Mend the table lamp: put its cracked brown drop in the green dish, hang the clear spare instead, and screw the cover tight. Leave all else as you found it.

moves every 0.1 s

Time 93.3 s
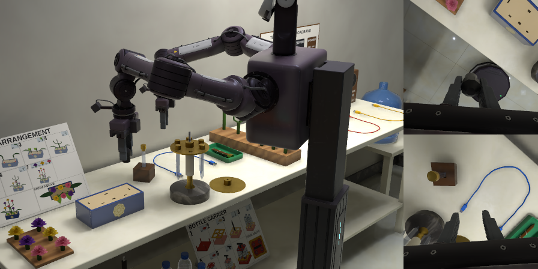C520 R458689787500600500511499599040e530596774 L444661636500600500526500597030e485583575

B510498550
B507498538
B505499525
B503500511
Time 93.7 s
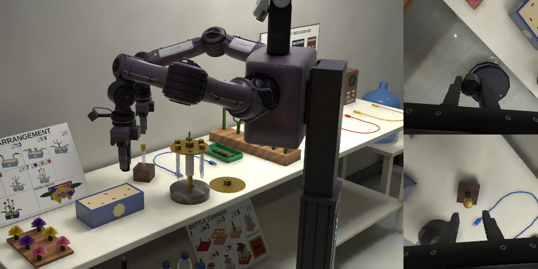C520 R442689774500600501499499600040e514596770 L446661622500600500514500599030e494583567

hold
hold
hold
hold
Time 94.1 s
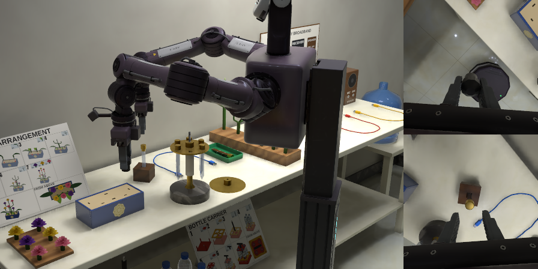C520 R441689774500600500498500600040e514596770 L446661622500600500514500599030e494583567

hold
R502505500
R502512499
R502521499
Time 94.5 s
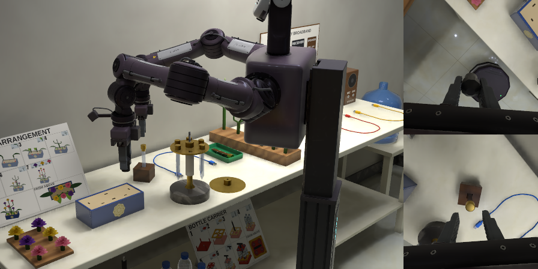C520 R441693773500600500498500600040e513598769 L446661622500600500514500599030e494583567

R502527499
R502527500
R502521500e495520496
R502515500
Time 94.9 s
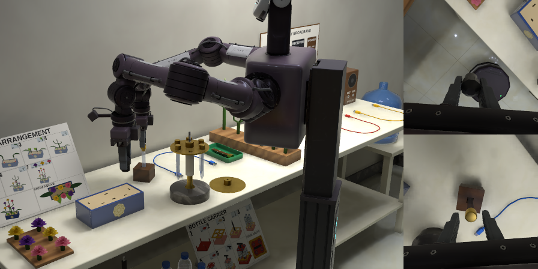C520 R441703773500600500498500600040e512606769 L446661622500600500514500599030e494583567

R503511501
R502505500
hold
R502500500
R502500500500500500478
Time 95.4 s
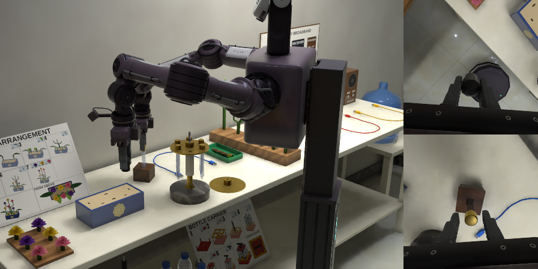C520 R441706773500600501498499600040e512608768 L446661622500600500514500599030e494583567

hold
hold
hold
hold
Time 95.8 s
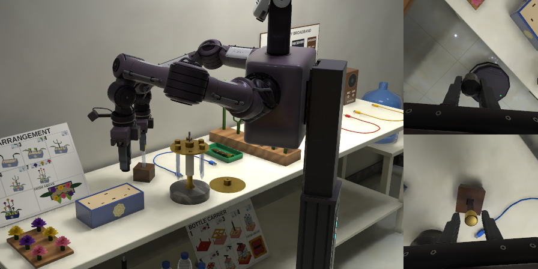C520 R441706773500600501498499600031e512608768 L446661622500600500514500599030e494583567

hold
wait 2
R502499501500500500496
hold
hold
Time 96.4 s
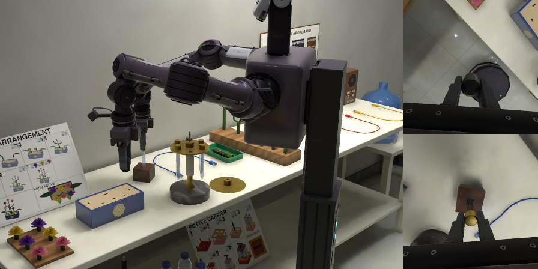C520 R441706773500600500498500600021e511608768 L446661622500600500514500599030e494583567

R502492500
R502485500
R503478500
R503473501
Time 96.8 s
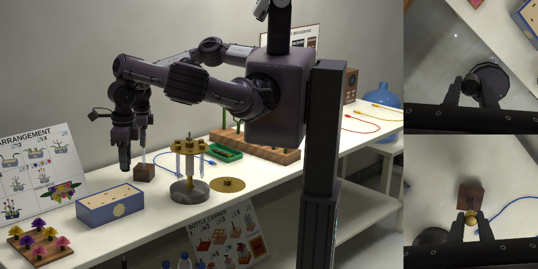C520 R441701773500600501498499600021e512605769 L446661622500600500514500599030e494583567

R502470501
R502469500
R505463497
R509456494
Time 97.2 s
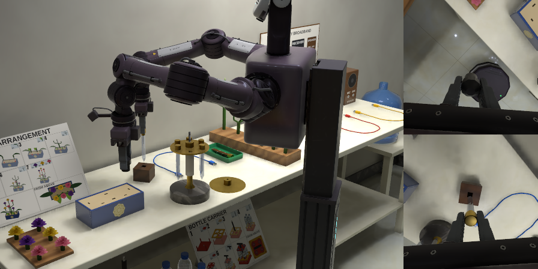C520 R442686772500600501498499600021e515597771 L446661622500600500514500599030e494583567

R514453491e512472505
R519452487e515465503
R521453484e518463501
R523455483e517465498
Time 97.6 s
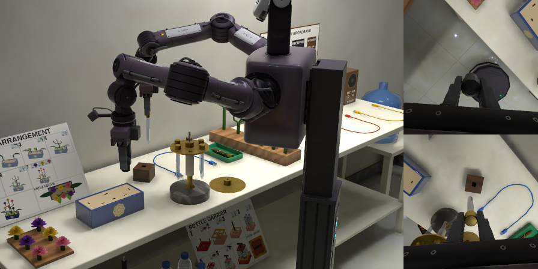C520 R448666767500600501498499600021e522582774 L446661622500600500514500599030e494583567

R525459479e519466497
R527464475e520468495
R529473468e519474496
R532484463e516483500
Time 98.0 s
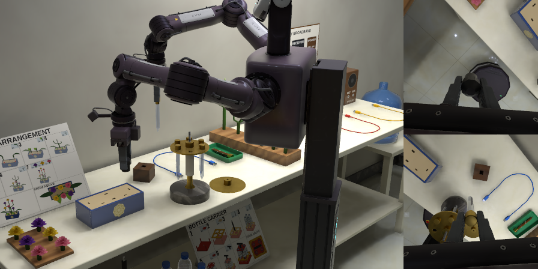C520 R458651758500600501498499600021e532568774 L446661622500600500514500599030e494583567

R532492460e514486499
R532498459e511489498
R532500458e507494500
R533500458e503498501
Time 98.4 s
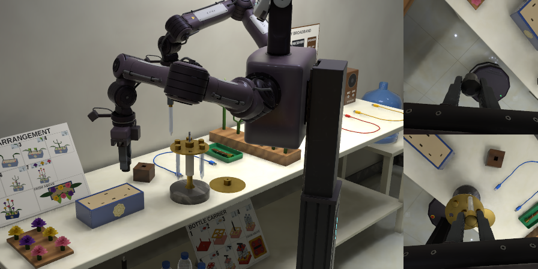C520 R474649738500600501498499600021e538563774 L446661622500600500514500599030e494582567

R534500461499500500500e503499501
R534500466e503499501
R530501475
R523502484
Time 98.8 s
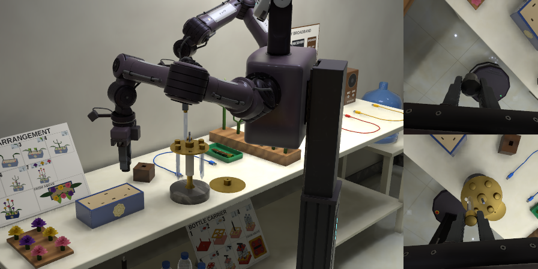C520 R488649723500600501498499600021e540562775 L446661622500600500514500599030e494582567

R513506492
R506508497
R502505500
hold
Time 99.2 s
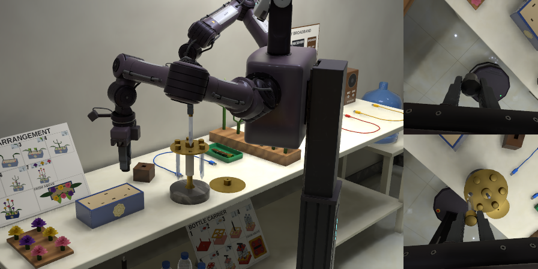C520 R491652721500600500498500600021e540564776 L446661622500600500514500599030e494582567

hold
hold
R501505500
R500510500
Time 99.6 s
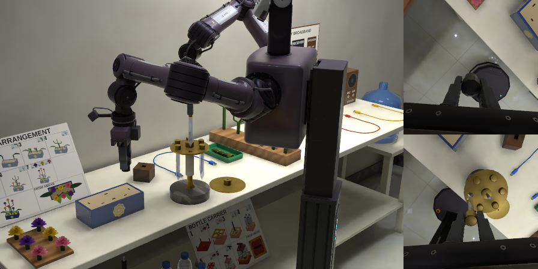C520 R491652721500600500498500600021e539564776 L446661622500600500514500599030e494582567

R500513500
R501514500
R502514500
R502515501e494504500
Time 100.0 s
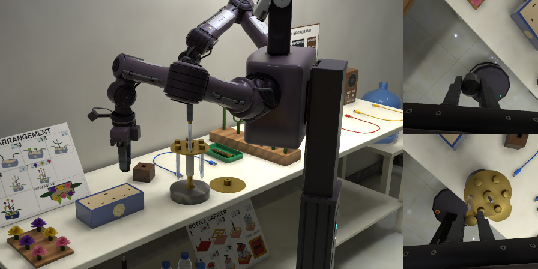C520 R490659721500600500498500600021e536567776 L446661622500600500514500599030e494582567

R502520501e492506499
R501524500e490510500
R501530500e487514500
R501534500e485516500
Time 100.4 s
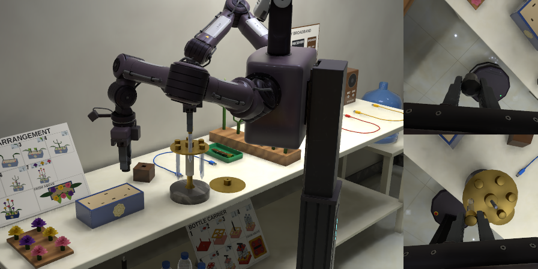C520 R490670721500600501498499600021e532571775 L446661622500600500514500599030e494583567

R502535500e485518501
R502532501e486517499
R502525501
R501518501e492515502
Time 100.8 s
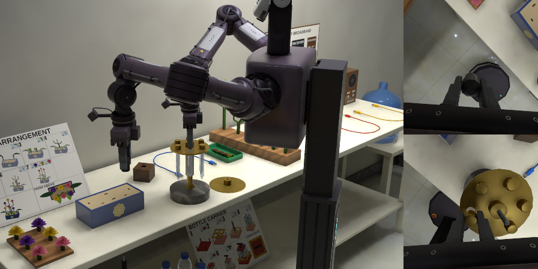C520 R490683721500600500498500600021e526578775 L446661622500600500514500599030e494583567

R501512500e494516504
R502509500e495514504
R501505501
hold
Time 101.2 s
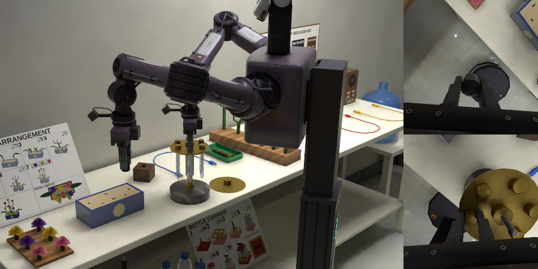C520 R490688721500600500498500600021e524583777 L446661622500600500514500599030e494582567

hold
R502500500
R502500500500499500513
hold
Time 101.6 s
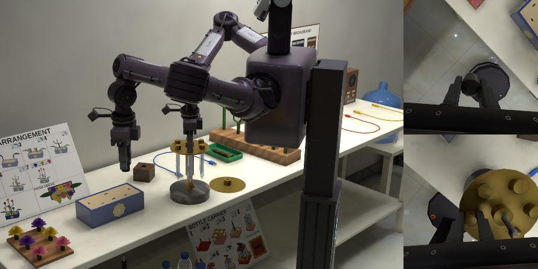C520 R490688721500600501498499600021e524583776 L446661622500600500514500599030e494582567

hold
hold
hold
hold
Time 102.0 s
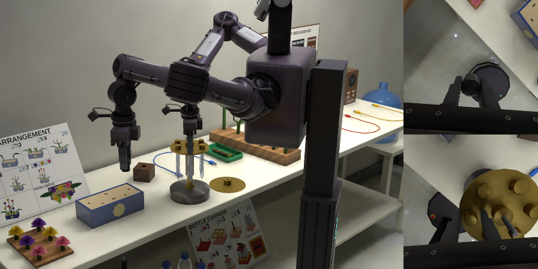C520 R490688721500600500498500600034e524583776 L446661622500600500514500599030e494582567

R501498501
R501492501
R501483501
R502469500
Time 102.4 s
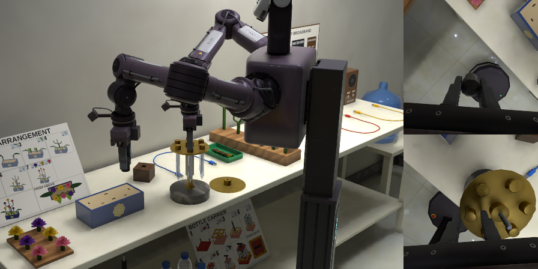C520 R490683721500600500498500600034e525581777 L446661622500600500514500599030e494582567

R503459501500500500516
R508463506e519483506
R515475514e524488512
R525488526e532497521
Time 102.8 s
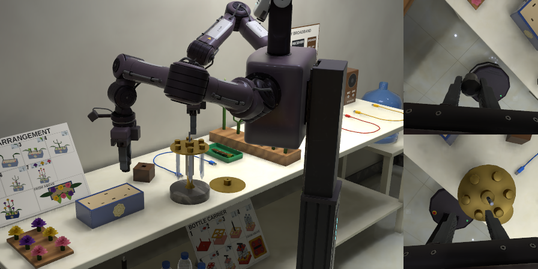C520 R495669725500600500497500600050e534574780 L446661622500600500514500599030e494583567

R535497536e542505529
R540501540e548511531
R541501540e553516529
R540501540e556521525
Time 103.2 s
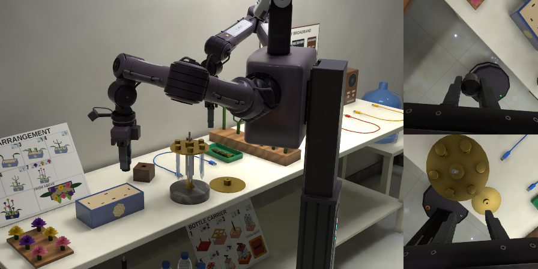C520 R511669742500600500498500600050e556579794 L446661622500600500514500599030e494582567

R539503538
R536511534
R530521531
R521535522
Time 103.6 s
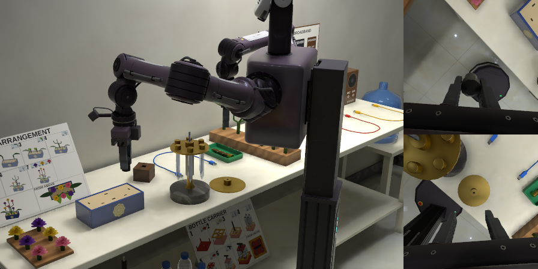C520 R525676756499600499498501600050e580595801 L446661622500600500514500599030e494582567

R514548513
R507554506e499521504
R503554503e490519503
R501555501e485517503
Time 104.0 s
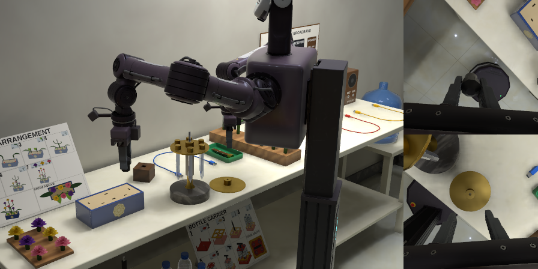C520 R528700759501600500497500600050e581605803 L446661622500600500514500599030e494582567

R501554500e484518502 Le499499501
R501552500e484520501
R501549500e484520500
R500537500e486515499
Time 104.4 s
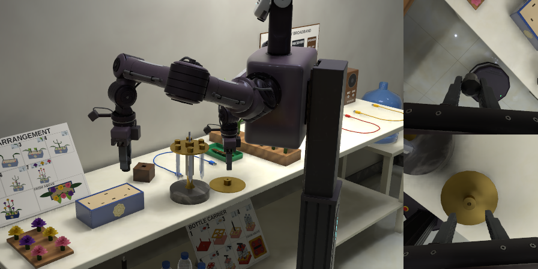C520 R528720759501600500498500600050e574613803 L446661622500600500514500599030e494583567

R500522500e491509499
R499510499e494502501
R500503499
hold
hold
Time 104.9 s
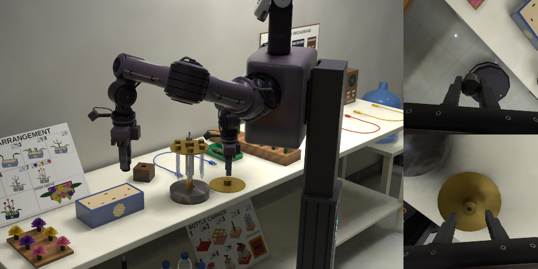C520 R528726759500600500498500600050e572615803 L446661622500600500514500599030e494582567

hold
hold
R500499499
hold
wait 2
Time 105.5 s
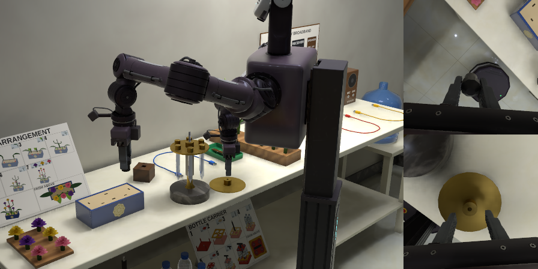C520 R527726759500600500498500600050e571615803 L446661622500600500514500599030e494582567

R499507499
R498514498
R499519498
R500521499e494514498
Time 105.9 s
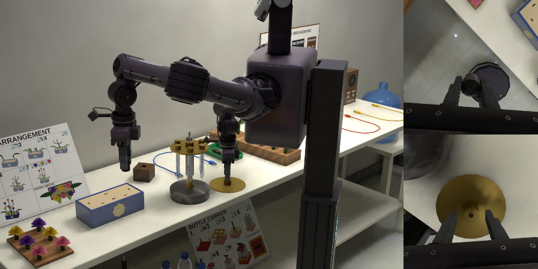C520 R526732758500600500498500600050e568618802 L446661622500600500514500599030e494582567

R501519500e497514498
R502515500e496508499
R501507500e496502500
hold
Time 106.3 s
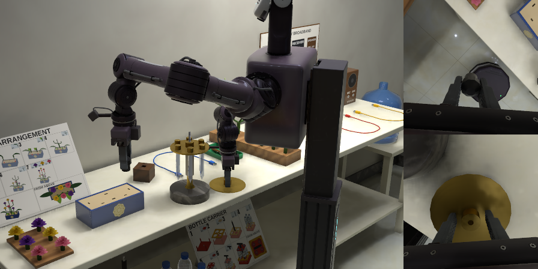C520 R527738758500600500498500600050e566622802 L446661622500600500514500599030e494582567

hold
R501500499500500500472
hold
R501500500
hold
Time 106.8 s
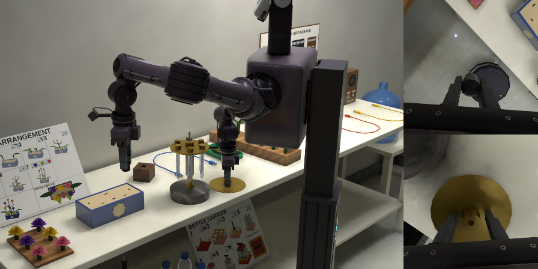C520 R527738758500600500497500600050e566622802 L446661622500600500514500599030e494583567

hold
hold
hold
hold
R501492500
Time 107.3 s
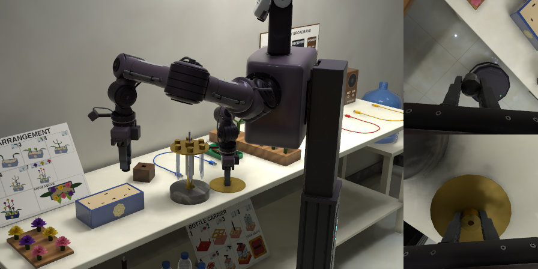C520 R527738758500600500497500600031e566622802 L446661622500600500514500599030e494583567

R501483500
R500469500
R500456500
R501449500
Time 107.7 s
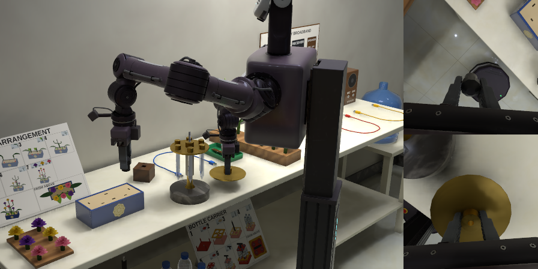C520 R527723758500600500498500600031e572617803 L446661622500600500514500599030e494583567

R501446500500501500500
R501446500
R501448500
R501456500
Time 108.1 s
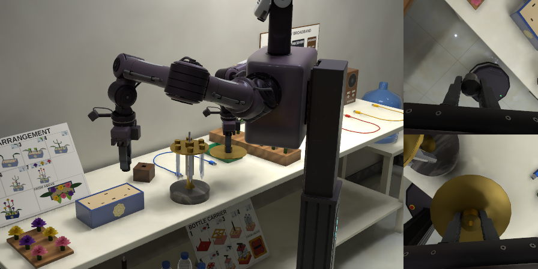C520 R527700758499600500498500600031e581612803 L446661622500600500514500599030e494583567

R501464500
R500468500e500488500 Le499499501
R499471499e498482499
R499475499e499480500
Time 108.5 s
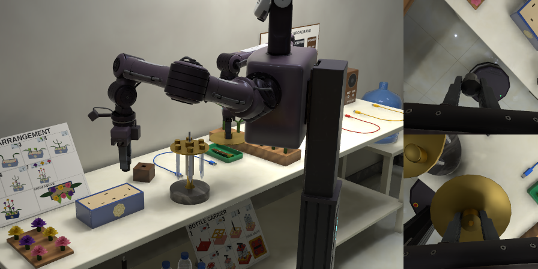C520 R526687758500600500498500600031e583606803 L446661622500600500514500599030e494582567

R500478499e499479499
R500478499e500480499
R500478500e499481497
R496474498e494477496
